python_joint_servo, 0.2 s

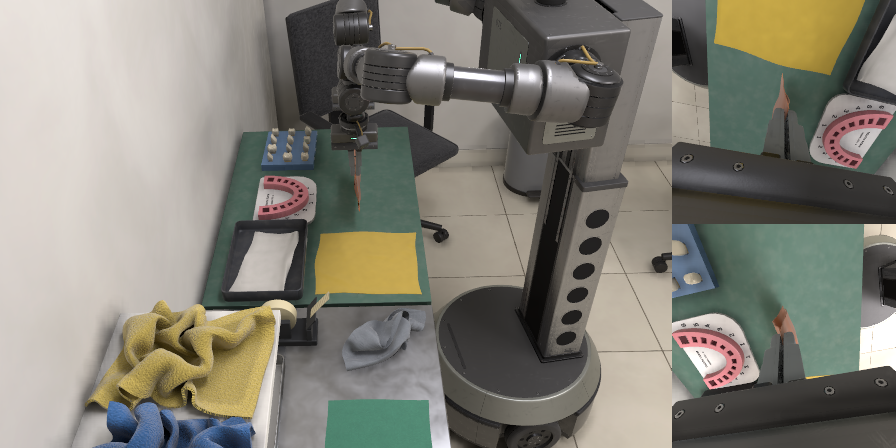R joints 102 33 -114 120 -70 0 94, 447 -232 175, 0 0 -100, -99 16 0, 2. L joints 99 -7 -109 88 -70 9 -94, 475 -40 176, 0 0 -100, 99 -16 0, 2. Torso joints 761. Base. Camera 673 1298 1096, -8 -77 -63, -99 14 -5
right.servo_j([1.779, 0.578, -1.998, 2.103, -1.219, -0.008, 1.647])
right.gripper.move(0.002)
left.servo_j([1.724, -0.118, -1.902, 1.538, -1.220, 0.163, -1.640])
left.gripper.move(0.002)
torso.move(0.761)
base.move(0.000, 0.000, 0.000)

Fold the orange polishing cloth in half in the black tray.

right.servo_j([1.783, 0.506, -1.977, 2.039, -1.229, 0.001, 1.659])
right.gripper.move(0.000)
left.servo_j([1.742, -0.061, -1.912, 1.560, -1.211, 0.144, -1.676])
left.gripper.move(0.000)
